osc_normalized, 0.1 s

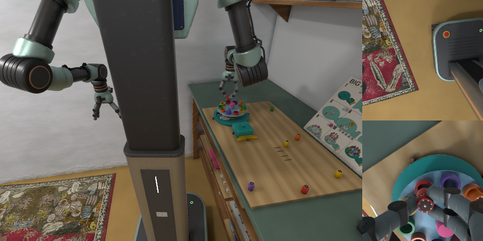R 372 -334 119, 0 0 -100, -28 -96 0, 9, tips 0 -13 145, 12 13 146, -12 12 146. L 159 281 110, 0 0 -100, -17 -99 0, 126, tips 0 75 145, 12 -74 147, -12 -74 147. Base. Camera -648 -142 608, 84 7 -54, 5 -100 -4

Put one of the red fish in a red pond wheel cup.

[0.003, -0.002, -0.023, 0.000, 0.000, 0.000, 1.00, 0.000, 0.000, 0.000, 0.000, 0.000, 0.000, 0.000, 0.000, 0.000, 0.000, 0.000, 0.000, 0.000, 0.000, 0.000, -1.00, 0.000, 0.000, 0.000, 0.000, 0.000, 0.000, 0.000, 0.000, 0.000, 0.000, 0.000, 0.000]
